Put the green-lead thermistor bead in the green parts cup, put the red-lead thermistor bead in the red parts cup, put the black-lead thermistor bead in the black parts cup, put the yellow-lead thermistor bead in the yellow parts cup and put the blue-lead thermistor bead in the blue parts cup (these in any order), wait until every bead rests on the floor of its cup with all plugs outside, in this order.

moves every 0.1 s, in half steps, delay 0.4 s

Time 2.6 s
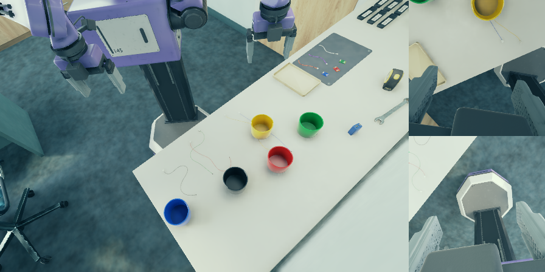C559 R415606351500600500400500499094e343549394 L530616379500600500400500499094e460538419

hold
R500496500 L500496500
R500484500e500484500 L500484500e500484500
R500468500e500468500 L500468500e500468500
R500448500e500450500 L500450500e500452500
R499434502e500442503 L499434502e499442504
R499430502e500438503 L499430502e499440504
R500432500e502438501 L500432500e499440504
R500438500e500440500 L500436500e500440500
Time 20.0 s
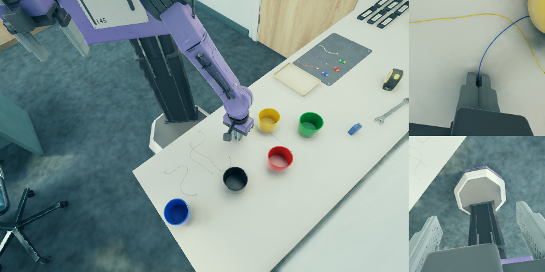C559 R405576354500600500400500499094e334519398 L507684351500600500579500439005e469557370

L590368448501510498500
L598366448501514498500
L608366448500516500500
L611368451500518500500e555470513
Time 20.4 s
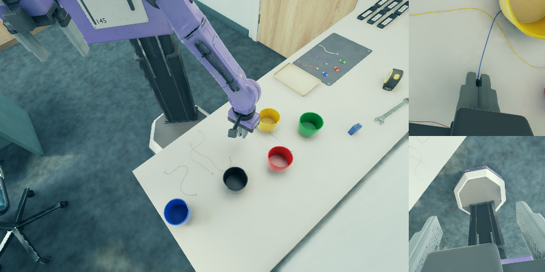C559 R405576354500600500400500499094e334519398 L511674348500600499579500438005e468551372

L607368456500522500500e556472514
L598364460500524500500e552472516
L576356471501526498500
L551350478501526498500
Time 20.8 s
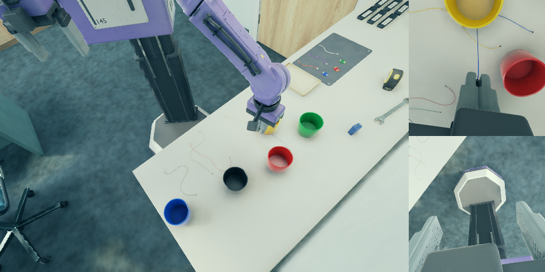C559 R405576354500600500400500499094e334519398 L526652339500600499574500433005e471544375

L519354484501526498500
L489368485500526500500
L459400480500526500500
L437432472500526500500
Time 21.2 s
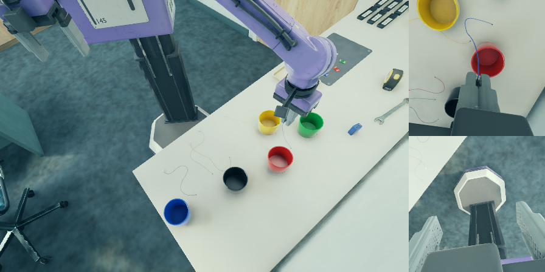C559 R406576354500600500400500499094e334519398 L541632333500600500565500424005e479540377

L416462462502526501500e450488509
L399482452502526501500
L380494440502526501500
L362500433500526500500
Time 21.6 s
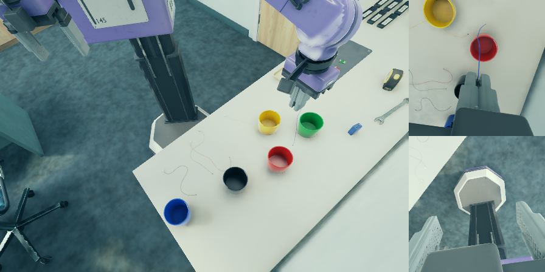C559 R405576354500600500400500499094e334519398 L540612331500600499554499416005e479532382

L350500426500526500500
L343500422500526500500
L338500421500526500500e467510498
L337502419499526502500e484510497
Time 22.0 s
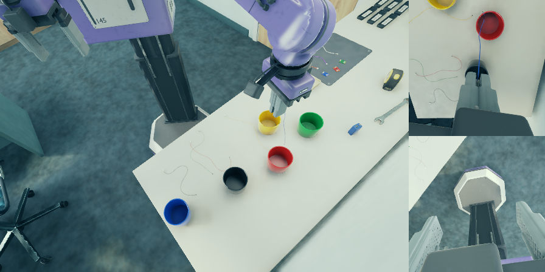C559 R405576354500600500400500499094e334519398 L527609325500600500544500410005e472530383

L337500419499526502500e494514492
L338498418499526502500
L340498419499526502500
L340498419496526502500e487558463
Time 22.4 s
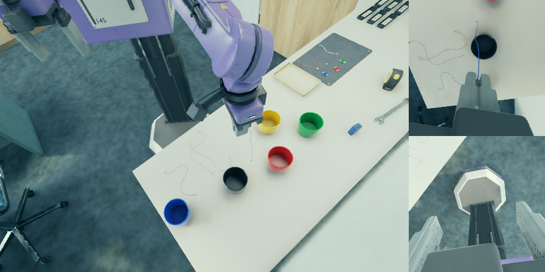C559 R405576354500600500400500499094e334519398 L501610312501600501530500405005e463532383

L346500422493524502500
L354500427487522502500
L371500435482520503500
L387500444478518504500
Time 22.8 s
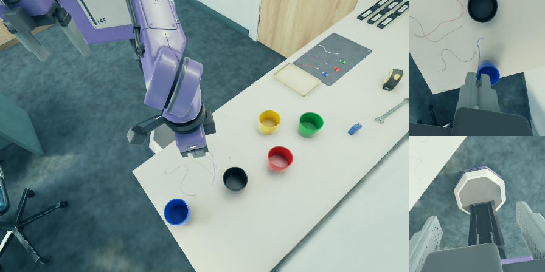C559 R406576354500600500400500499094e334519398 L480609301501600500518500402005e461536381

L406500453475516505500e480520496
L425500461478512504500e489510501
L444500470480510504500e493500502
L462500480486506504500e496498502
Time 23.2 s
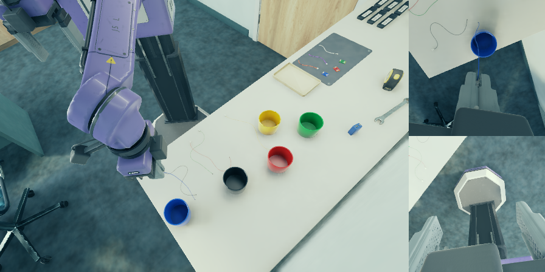C559 R405576354500600500400500499094e334519398 L456609289500600495505495400005e459546376

hold
L490500494496502502500
hold
hold
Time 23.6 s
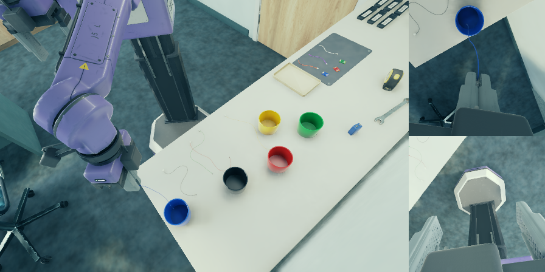C559 R405576354500600500400500499094e334519398 L444609283497599484499484401005e456549375

L500500500
hold
hold
hold
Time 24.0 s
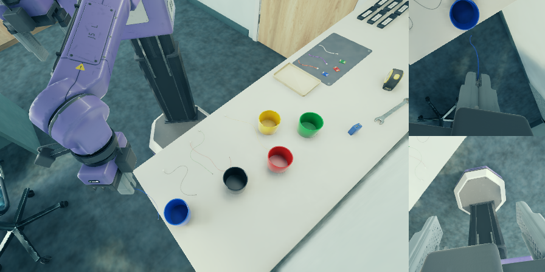C559 R405576354500600500400500499094e334519398 L442609282496598481498481402005e456548375

hold
hold
hold
hold
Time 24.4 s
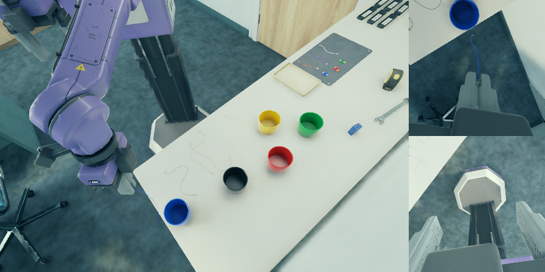C559 R405576354500600500400500499094e334519398 L442609282496598481498481402005e456549375

hold
hold
hold
hold
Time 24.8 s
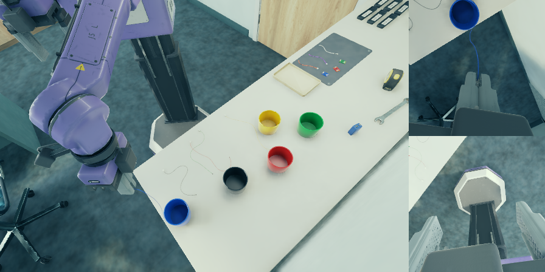C559 R405576354500600500400500499094e334519398 L442609282496598481498481402005e456549375

hold
hold
hold
hold
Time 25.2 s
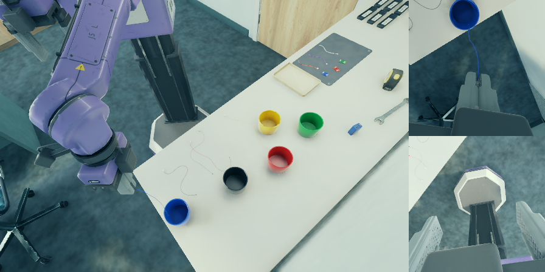C559 R405576354500600500400500499094e334519398 L442609282496598481498481402005e456549375

hold
hold
hold
hold
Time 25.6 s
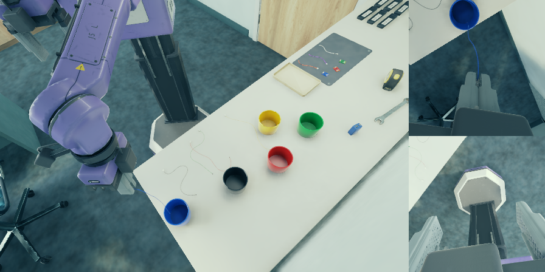C559 R405576354500600500400500499094e334519398 L442609282496598481498481402005e456549375

L499512504501502498500
L499528507505504497500
L506556511510510495500
L519578514514514493500
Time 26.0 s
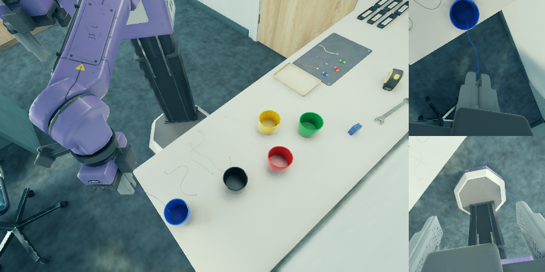C559 R405576354500600500400500499094e334519398 L442609282496598481498481402005e456549375

L548592518517520493500
L577596522517524493500
L611586525517530493500
L628576529515534495500
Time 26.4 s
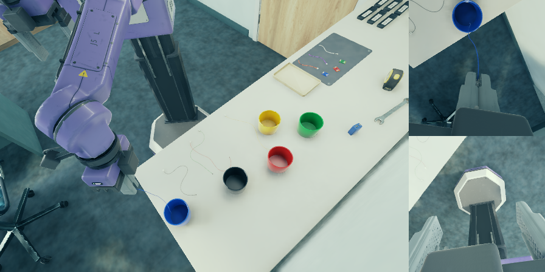C559 R405576354500600500400500499094e334519398 L443614283497599484495484401005e456550374

L617568527512542495500
L585566524510552495500
L528568514504566495500
L470568504500580497500
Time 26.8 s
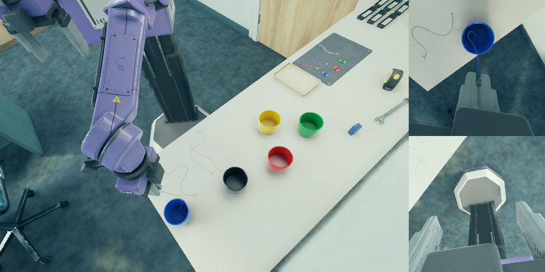C559 R405576354500600500400500499094e334519398 L454628286499600493482493402005e459555372

L419572496495594496500
L384572490491602498500
L366574487485608495500
L361574486481608497500
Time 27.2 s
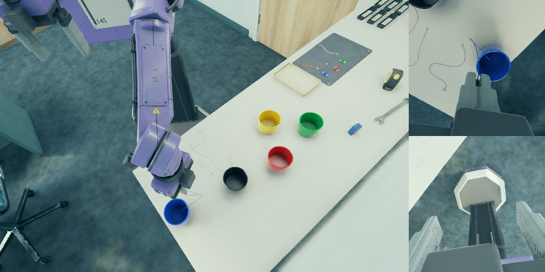C559 R406576354500600500400500499094e334519398 L466638289500600497456498410005e466556370

L370578491480606496500
L388580495480602496500
L426590510485596493500
L465600522494588492500
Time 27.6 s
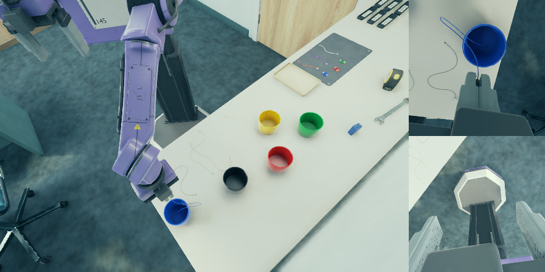C559 R405576354500600500400500499094e334519398 L450649287500600493417496445005e462563369

L508608536502578489500
L536612544509566489500
L546602542508552491500
L541586535507540492500
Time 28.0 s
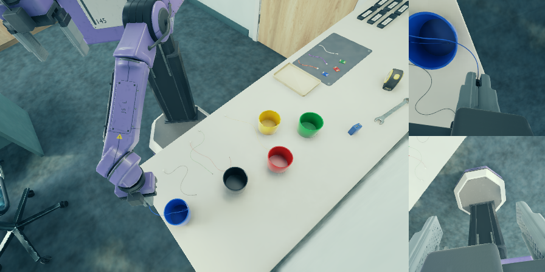C559 R405576354500600500400500499094e334519398 L435659287497599486401496488005e455572370

L529560522
L515538513500514497500
L508520507
L503510503500502500511
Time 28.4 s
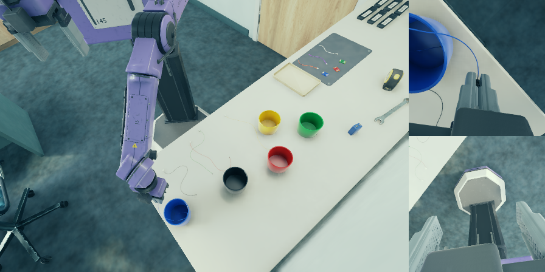C559 R405576354500600500400500499094e334519398 L438677293498599490404501528005e457579369

hold
hold
L500500500500500500500
L500496500
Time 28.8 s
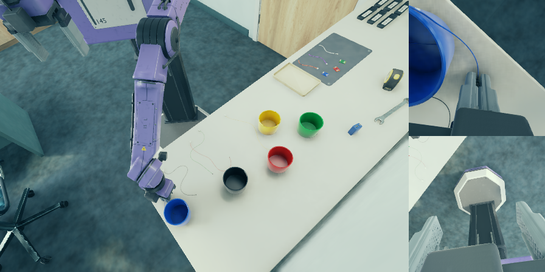C559 R405576354500600500400500499094e334519398 L441684295498600490407502536007e458583369

L500486500501500498500
L500468500504500498500
L503438497507502498500
L508408494508506499510
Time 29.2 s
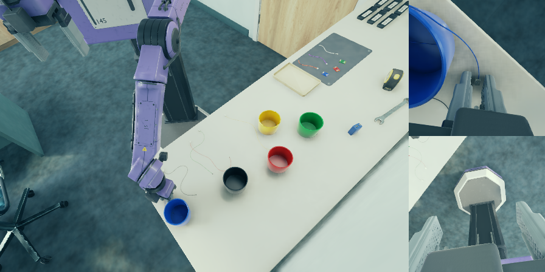C559 R405576354500600500400500499094e334519398 L441684295498600491407502536016e458583369

L523386483507516498500
L540374466503528497500
L566378446493544496500
L587388427485556495500
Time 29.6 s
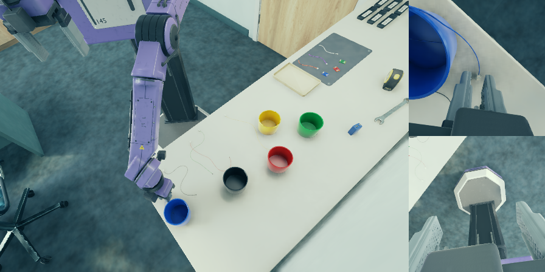C559 R405576354500600500400500499094e334519398 L441679295499600492407502537016e458581369

L595406421478562494500
L592422421475560492500
L575440435477550493500
L555458452480536493500
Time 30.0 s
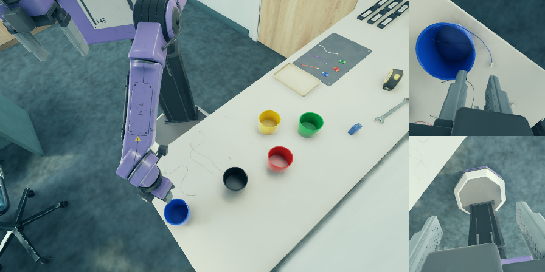C559 R405576354500600500400500499094e334519398 L447661290499600493413503550026e461571368

L533474471488522495500
hold
hold
L501498498
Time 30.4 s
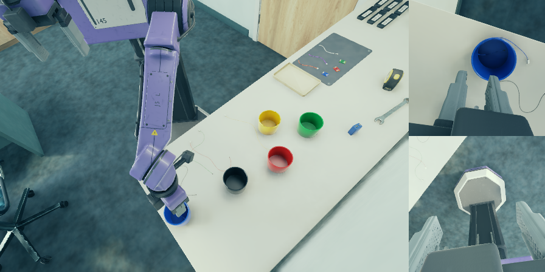C559 R406576354500600500400500499094e334519398 L461649279499598481432513572026e469567368

hold
hold
hold
hold
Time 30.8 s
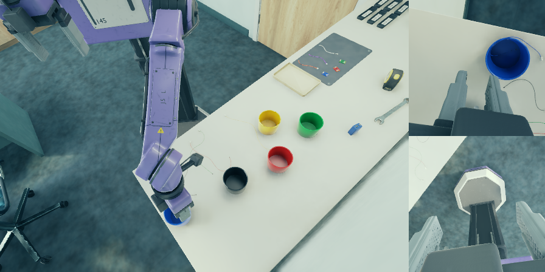C559 R405576354500600500400500499094e334519398 L463647276499598478438517576026e472567367

hold
hold
hold
hold
